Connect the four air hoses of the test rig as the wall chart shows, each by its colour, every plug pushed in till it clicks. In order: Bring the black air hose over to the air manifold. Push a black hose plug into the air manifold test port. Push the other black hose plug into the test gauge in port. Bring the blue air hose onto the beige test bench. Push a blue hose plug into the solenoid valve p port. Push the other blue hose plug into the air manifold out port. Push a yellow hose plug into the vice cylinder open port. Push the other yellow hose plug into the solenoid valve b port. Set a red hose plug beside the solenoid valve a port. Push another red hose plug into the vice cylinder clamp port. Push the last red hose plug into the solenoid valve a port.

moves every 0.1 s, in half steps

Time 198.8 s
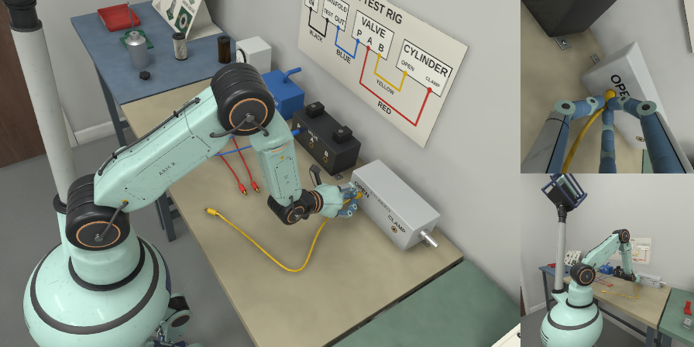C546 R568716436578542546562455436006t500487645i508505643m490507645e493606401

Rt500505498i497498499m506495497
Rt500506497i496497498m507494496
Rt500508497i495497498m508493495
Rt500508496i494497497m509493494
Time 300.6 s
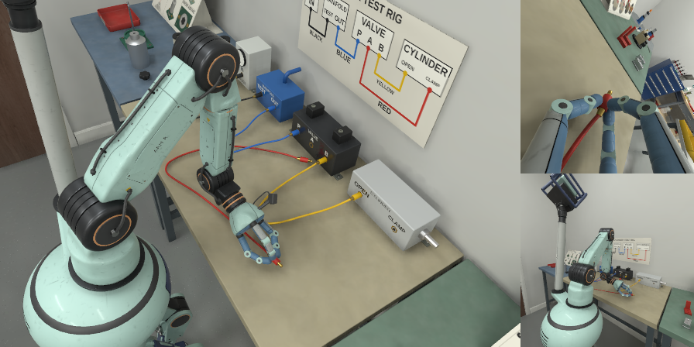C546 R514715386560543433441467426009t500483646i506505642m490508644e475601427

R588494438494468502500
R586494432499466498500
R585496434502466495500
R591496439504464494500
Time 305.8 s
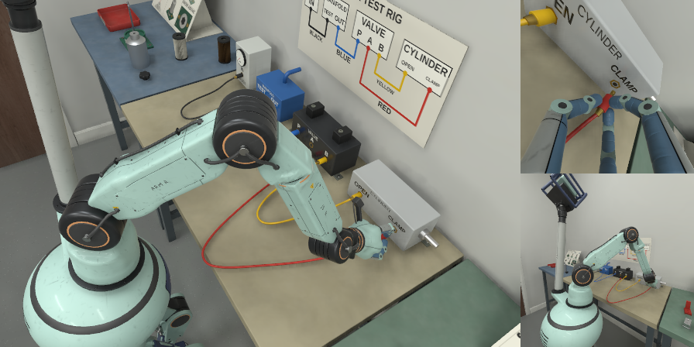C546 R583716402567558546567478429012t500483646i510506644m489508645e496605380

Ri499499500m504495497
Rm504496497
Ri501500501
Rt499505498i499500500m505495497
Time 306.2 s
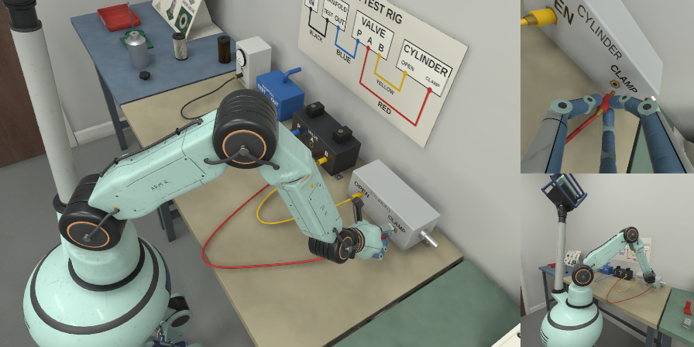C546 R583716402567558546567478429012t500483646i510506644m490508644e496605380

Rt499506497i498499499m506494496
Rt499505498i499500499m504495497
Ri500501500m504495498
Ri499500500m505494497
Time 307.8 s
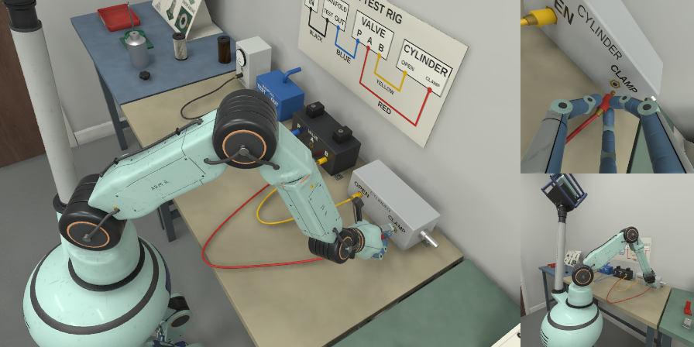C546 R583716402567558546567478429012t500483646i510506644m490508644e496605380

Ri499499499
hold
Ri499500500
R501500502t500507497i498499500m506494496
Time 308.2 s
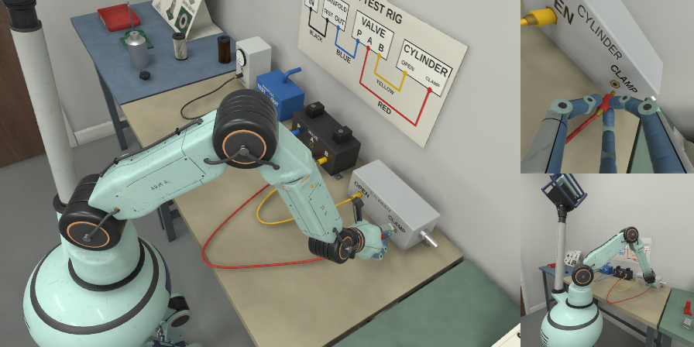C546 R583716402567558546567478429011t500483646i510506644m490508644e496605380

R504498505499498503500
R508496510498494505500
R510496511498492505500m506493496
R510498509498494505500
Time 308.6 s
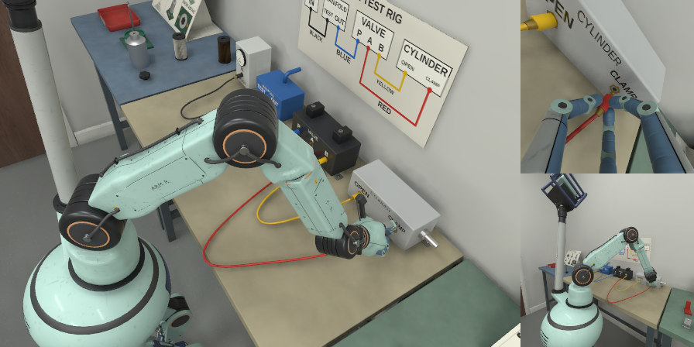C546 R585715404564560548571479433011t500483646i509506644m490508644e496605381

R506498506
hold
hold
hold
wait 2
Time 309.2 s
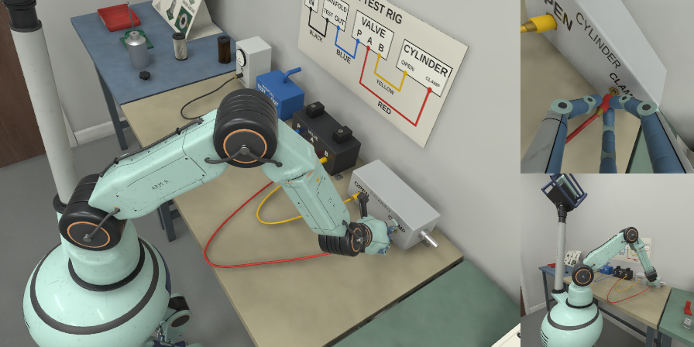C546 R585715405563561548571479433011t500483646i509506644m491508644e496605381

hold
hold
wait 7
R502502499
R506504500
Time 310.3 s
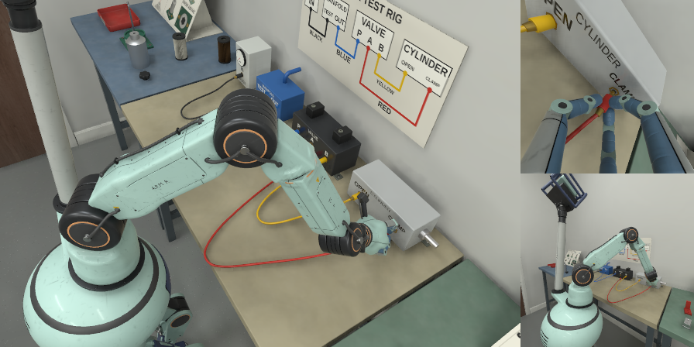C546 R585715405563561548571479433011t500483646i509506644m491508644e496605381

R507504502
R505502502
R504502501t500508496i499500499m505492496
R504500501499500498500
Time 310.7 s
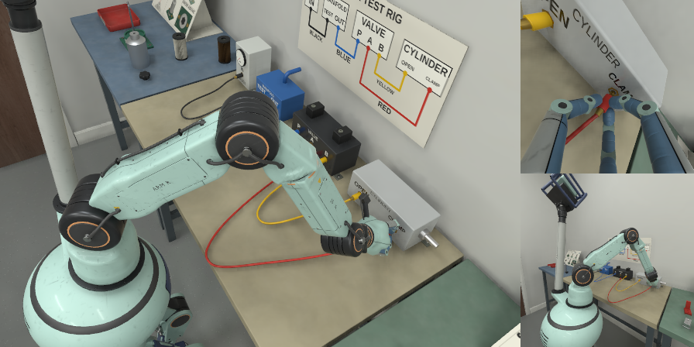C546 R587716405563561548571479433011t500483646i509506644m490508644e497606381

R505500502
R506498504501500497500
R506498504
R506498504t500509496i498499499m506492495
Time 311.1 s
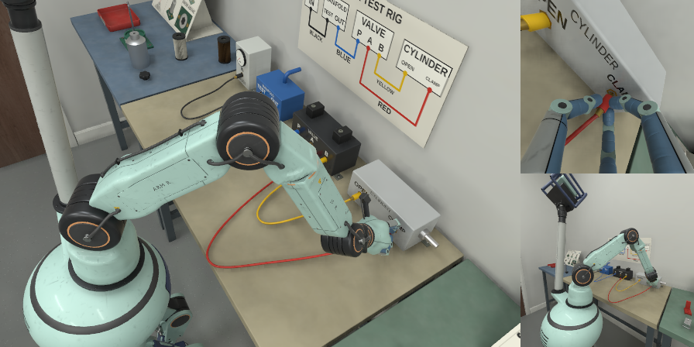C546 R587715406564560548571479433011t500483646i509506644m490508644e497607381

Rt500510496i495496497m507492496
R506502504t500511495m509491494
R508502504
R507500502
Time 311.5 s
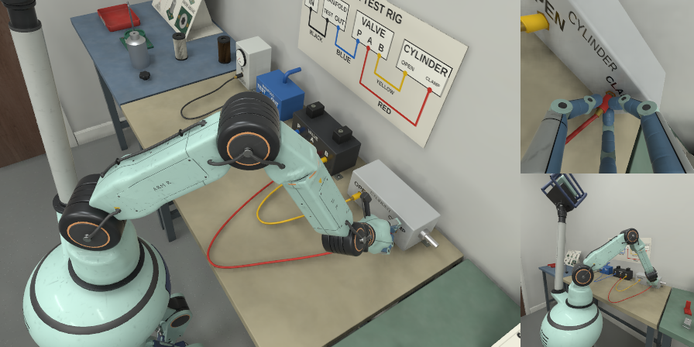C546 R588715406564560548571479433010t500483646i508505643m490508644e497607381

R505500502
R505500502
R505500502
Ri496498499
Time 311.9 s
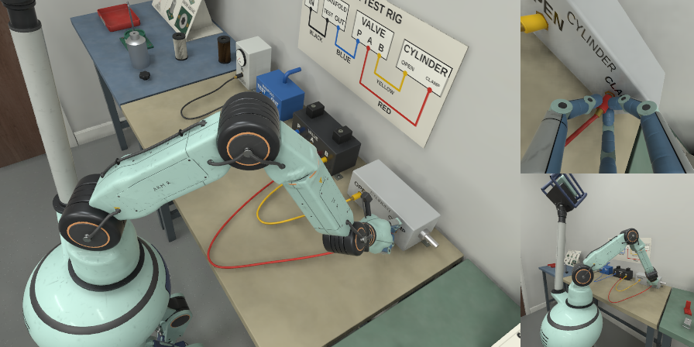C546 R588715406564560548571479433010t500483646i508505643m490508644e497607381

hold
hold
Rt500506497i499499499m505495497
Rt500501500i500500499m501500500
Rt500498500i502501500m499501500
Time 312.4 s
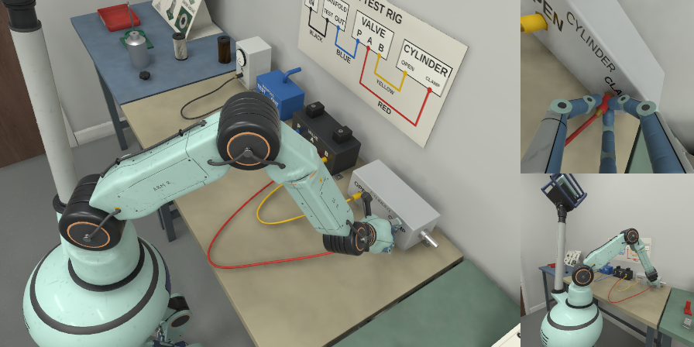C546 R589715406564560548571479433010t500482646i507505643m490509644e497607381

Rt500499500
R501502502502500499500
R497500499503500497500
R492502494508500493500
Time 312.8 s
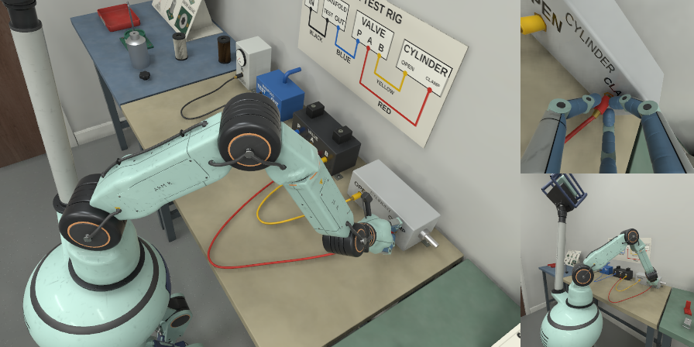C546 R589715406565558550571479433013t500481646i509506643m489509644e498607381

R482506491515500488500m499499500
R477510489519502483500
R477514489519502483500
R482512491514502487500t500501500i501501500
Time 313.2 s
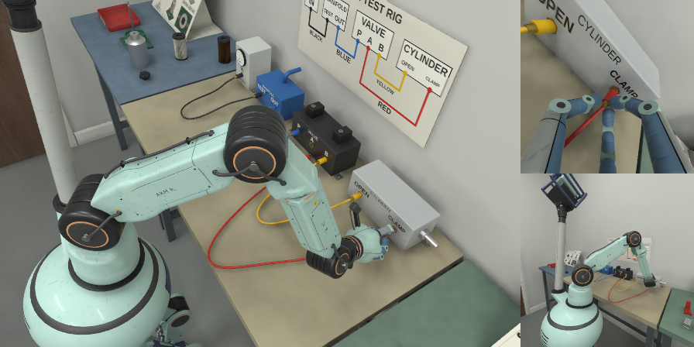C546 R584717404571543555567480429014t500481646i510506644m488508644e500611378

Ri503501501m499500501
R498502501503500497500i503502501
hold
Rt500501500i502501502m499499501
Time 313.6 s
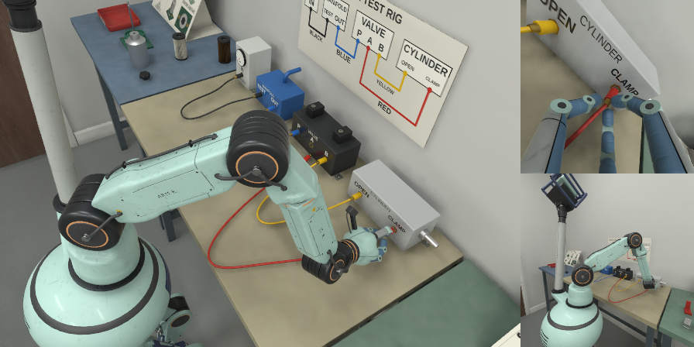C546 R584717404572540556567480428016t500482646i513508644m487509645e501613377

Rt500507497i494496497m506495497
Rt500502499i499499500m501498499
Rt500508497i491494495m510494495
Rt500499501i500500501m500500501
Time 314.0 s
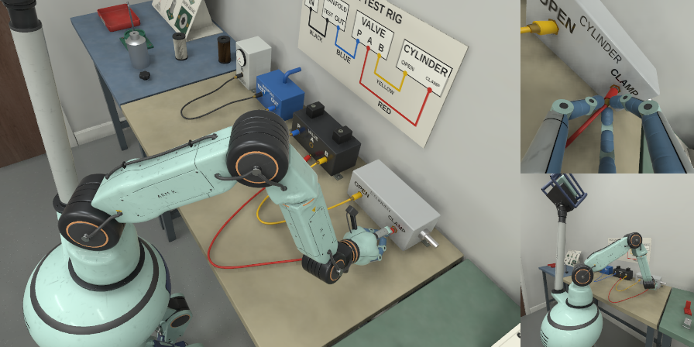C546 R584717404572540556567480428008t500487644i511506644m491505643e501613377

Rt500501500i498498499m502499500
R503500501t500501500i497498499
R505498502t500502499
R506498504m502499499
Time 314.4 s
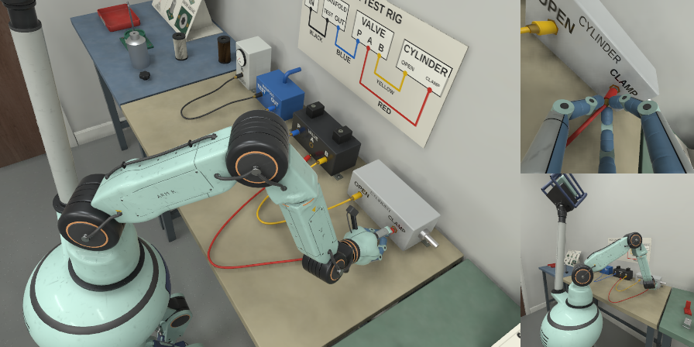C546 R584717404572540556567480428008t500486645i510506644m490505644e501613377

R508496504t500503499i496498499m503499499
R510496505t500504499i496498499m505498498
R511496507t500505498i496498498m506497497
R511498507t500506497i496497498m507496496
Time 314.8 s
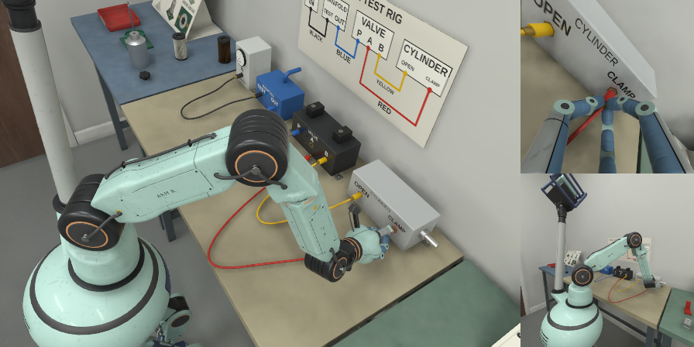C546 R585716405572540556567480428005t500487645i506504642m490506644e501613377

R515498507t500507497i495497498m508495496
R516498509t500508497i495497498m510494495
R517500511t500508496i495497497m511494494
R519502512t500509496i494496496m513494493
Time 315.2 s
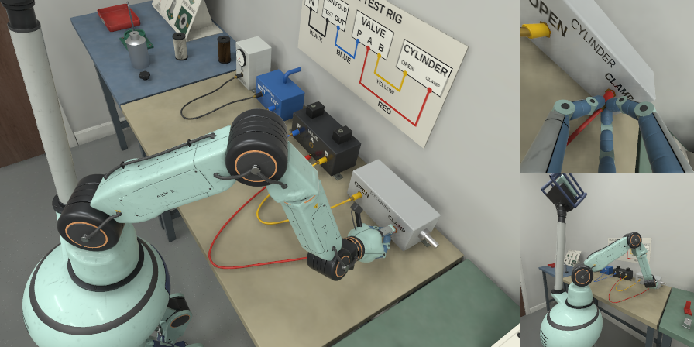C546 R586716405572541556567480428004t500487645i505503642m489505645e501613378

R517504513t500510495i493495495m514493492
R515504512
R515502512t500505498i499498499m508496496
R510502509t500502500i502500502m505499499
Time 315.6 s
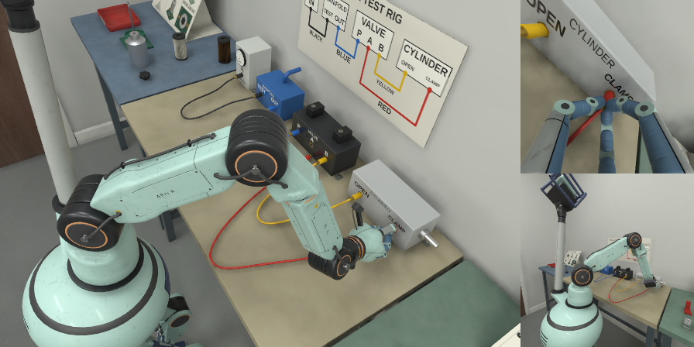C546 R587716405572541556567480428004t500488645i505504642m489505645e502613378

R504502505
R501502502
R496502499
R495502498m504497498
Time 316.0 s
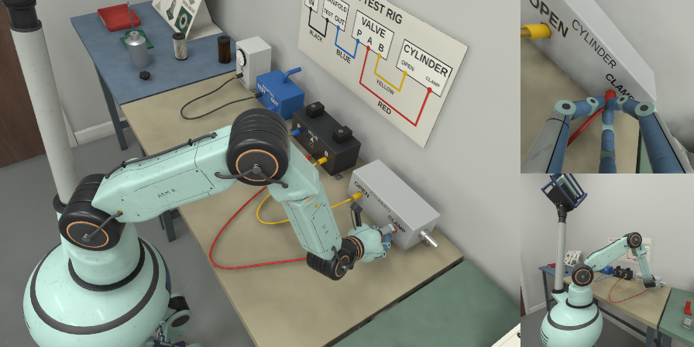C546 R586716405572540556567480428005t500488645i507504644m490507646e501613378

Rt500504499i498498499m506495497
Rt500505498i496498498m506494496
Rt500506498i495497498m508494496
Rt500507497i494497497m509493495
Rt500505498i496498498m508494496
R497502499t500500499i502501500m501497498
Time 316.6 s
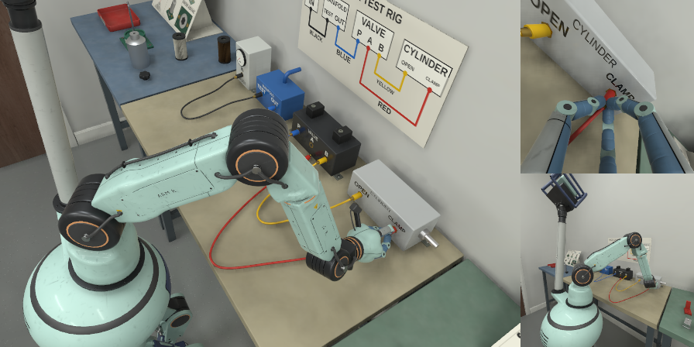C546 R586716405572540556567480428004t500488646i506504644m491507646e501613378

Rt500494500i509505502m495501500
Rt500492501i511506503m492503501
Rt500492501m491503501
Rt500496501
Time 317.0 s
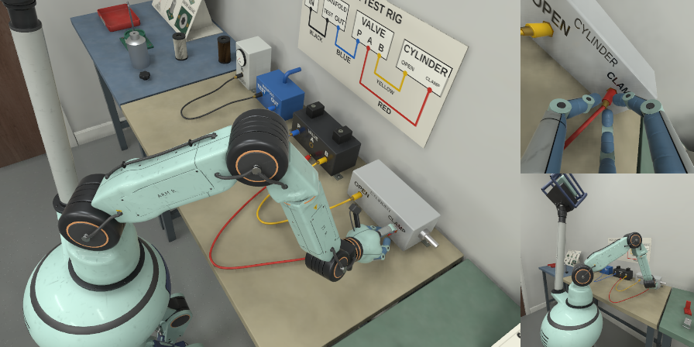C546 R585716405572540556567480428022t500480646i516509646m484510646e501613378

Rt500499500m498501500
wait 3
R497498499
R497496497
R492488494
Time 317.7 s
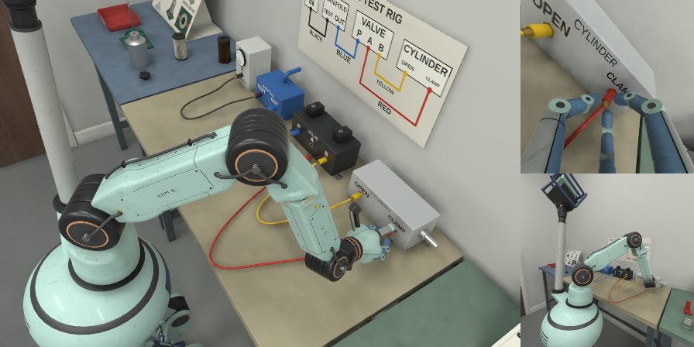C546 R585716405572540556567480428024t500480646i517510647m482510646e501612377

R487480494
R482470489t500497500i503502500m498501500
R476460485
R463460498498498501500
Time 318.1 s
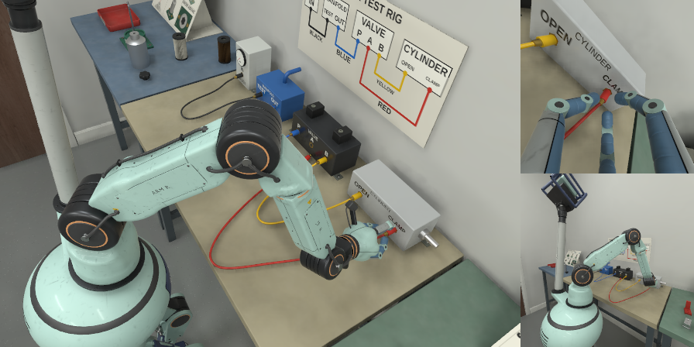C546 R581709402572540556567480428027t500478646i519511647m481511646e497606376

R449464524494498502500
R439472551492496503500
R433474568491496503500
R433478576488496502500
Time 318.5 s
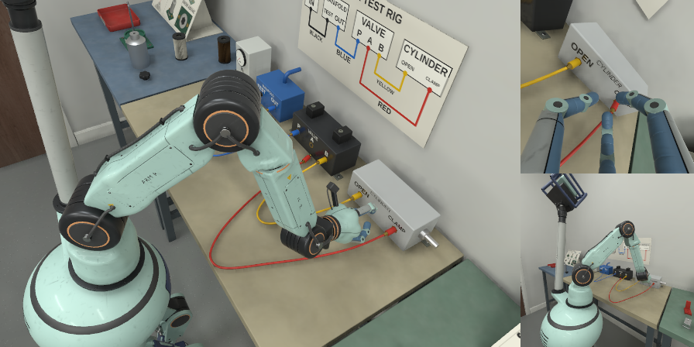C546 R568702412571544555568477431029t500477646i520512647m481511646e488595382

R435484582488494502500
R438490585489494504500
R441494586489494504500
R443500587486494503500
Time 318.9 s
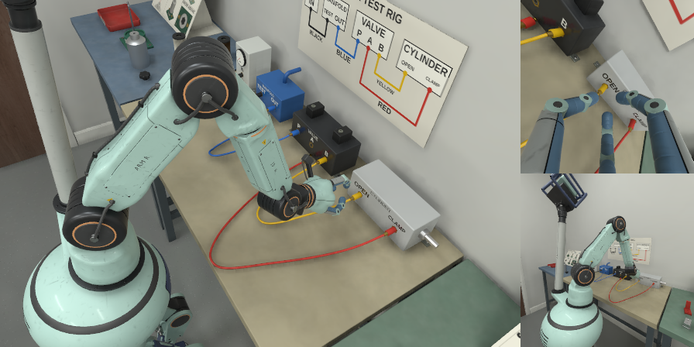C546 R554700430568551553571472436029t500477646i520512647m481511646e478588393

R444504589486494503500
R447508590487494505500
R447514590487494505500
R449520590488492502500
